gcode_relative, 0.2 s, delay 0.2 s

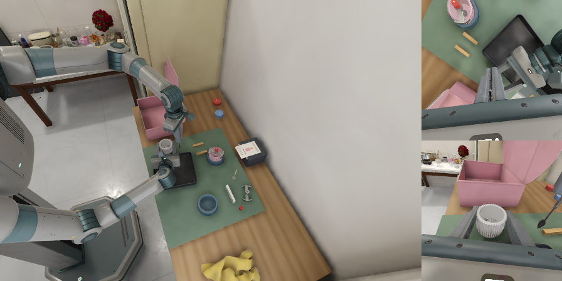R 575 131 51, 22 91 -34, 97 -23 0, 65. L 629 59 162, 4 -4 -100, -70 -72 0, 3. Base. Camera 487 -554 989, 27 54 -80, 92 -38 6

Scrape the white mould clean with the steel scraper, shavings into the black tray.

T1 G91 G1 X0.0 Y0.0 Z0.0 A0.0 B0.0 C0.0 S55.6
T2 G91 G1 X0.0 Y0.0 Z0.0 A0.0 B0.0 C0.0 S0.0
